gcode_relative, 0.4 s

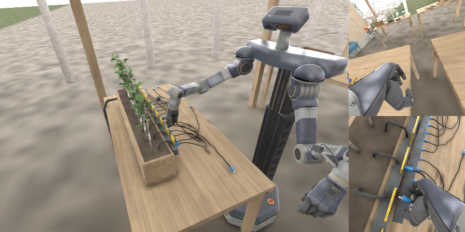R 637 -172 148, 32 49 -81, -17 -81 -56, 3, tips 17 33 106, 18 58 107, 7 45 62, -10 43 56, -22 42 51. L 425 540 222, 10 -28 -96, -94 -34 0, 15, tips 17 -26 107, 17 -68 107, 6 -44 74, -10 -40 66, -22 -39 60. Base. Camera 948 721 854, -31 -78 -55, -92 39 -5

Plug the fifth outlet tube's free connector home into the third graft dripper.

T1 G91 G1 X12.4 Y-0.1 Z0.9 A0.0 B0.0 C0.0 S0.0
T2 G91 G1 X-0.3 Y0.0 Z0.1 A0.0 B0.0 C0.0 S15.2
